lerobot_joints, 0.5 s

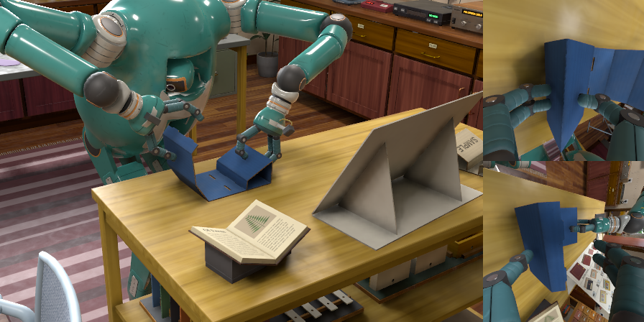R joints 78 119 -74 131 162 -37 -89, 379 -240 151, 19 77 -60, 16 58 80, 93, tips 0 -56 145, 12 54 147, -12 54 146. L joints 104 48 -84 107 -83 49 -28, 425 -55 34, -12 -50 -86, -22 -83 52, 35, tips 0 28 127, 12 -24 130, -12 -24 130. Torso joints 386. Base. Camera 1357 -1133 687, -61 68 -41, 74 67 1
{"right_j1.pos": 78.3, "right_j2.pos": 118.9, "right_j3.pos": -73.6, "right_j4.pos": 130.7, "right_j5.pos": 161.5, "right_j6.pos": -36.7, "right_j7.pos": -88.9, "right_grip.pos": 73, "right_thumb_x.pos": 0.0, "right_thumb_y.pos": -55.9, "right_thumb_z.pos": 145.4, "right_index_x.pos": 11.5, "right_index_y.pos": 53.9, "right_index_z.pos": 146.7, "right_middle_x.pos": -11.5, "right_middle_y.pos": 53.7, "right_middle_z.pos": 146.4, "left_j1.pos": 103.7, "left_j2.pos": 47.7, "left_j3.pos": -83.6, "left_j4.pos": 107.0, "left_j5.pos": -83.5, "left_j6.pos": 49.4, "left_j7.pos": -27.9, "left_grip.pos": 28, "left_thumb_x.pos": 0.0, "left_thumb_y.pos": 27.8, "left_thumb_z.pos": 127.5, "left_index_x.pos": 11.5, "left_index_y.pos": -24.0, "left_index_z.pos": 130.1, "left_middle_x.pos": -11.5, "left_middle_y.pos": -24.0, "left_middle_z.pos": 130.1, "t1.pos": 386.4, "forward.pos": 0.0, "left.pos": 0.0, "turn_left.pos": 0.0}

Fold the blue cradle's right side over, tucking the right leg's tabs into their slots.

{"right_j1.pos": 97.5, "right_j2.pos": 122.4, "right_j3.pos": -103.0, "right_j4.pos": 121.3, "right_j5.pos": 163.9, "right_j6.pos": -47.9, "right_j7.pos": -104.4, "right_grip.pos": 73, "right_thumb_x.pos": 0.0, "right_thumb_y.pos": -55.2, "right_thumb_z.pos": 145.4, "right_index_x.pos": 11.5, "right_index_y.pos": 54.0, "right_index_z.pos": 147.0, "right_middle_x.pos": -11.5, "right_middle_y.pos": 54.1, "right_middle_z.pos": 146.7, "left_j1.pos": 103.6, "left_j2.pos": 47.2, "left_j3.pos": -84.1, "left_j4.pos": 106.6, "left_j5.pos": -84.0, "left_j6.pos": 49.6, "left_j7.pos": -27.6, "left_grip.pos": 15, "left_thumb_x.pos": 0.0, "left_thumb_y.pos": 23.5, "left_thumb_z.pos": 128.0, "left_index_x.pos": 11.5, "left_index_y.pos": -21.6, "left_index_z.pos": 129.4, "left_middle_x.pos": -11.5, "left_middle_y.pos": -21.7, "left_middle_z.pos": 129.7, "t1.pos": 385.4, "forward.pos": 0.0, "left.pos": -0.1, "turn_left.pos": 0.0}
